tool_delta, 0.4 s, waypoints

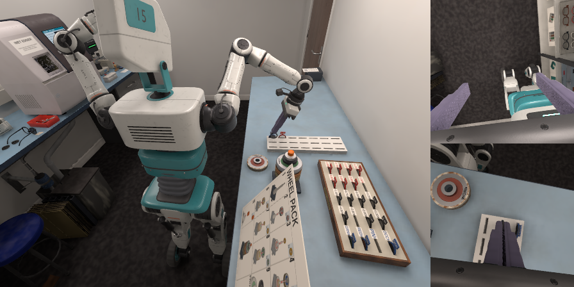R 236 598 815, -39 92 6, 15 -1 99, 2. L -349 267 991, 0 100 0, 98 0 -20, 128. Base. Camera 700, -7 62 78, 99 11 0

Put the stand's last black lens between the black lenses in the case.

R482449429507497480498 L500500500 B500500500
